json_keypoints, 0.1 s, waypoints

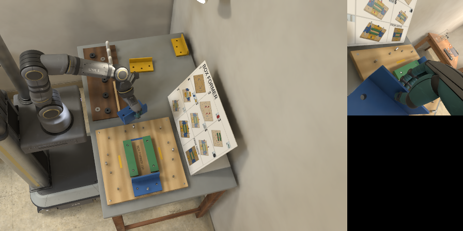R 410 -95 130, -1 4 -100, 34 -94 -4, 7, tips 12 28 104, 20 48 105, 5 48 105. Base. Camera 285 -765 1375, 20 44 -88, 96 -26 9
{"arm": {"points": [410.7, -99.6, 249.5, 405.3, -82.4, 130.1, 414.5, -107.8, 129.1], "thumb": [12.4, 28.3, 104.0], "index": [20.2, 47.6, 105.0], "middle": [5.5, 48.1, 105.3]}, "base": [0.0, 0.0, 0.000]}

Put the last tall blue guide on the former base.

{"arm": {"points": [399.8, -152.3, 240.9, 398.9, -139.1, 121.2, 400.1, -159.1, 120.7], "thumb": [13.4, 45.3, 98.0], "index": [18.6, 40.8, 102.2], "middle": [4.7, 40.2, 102.4]}, "base": [0.4, 0.8, 0.000]}
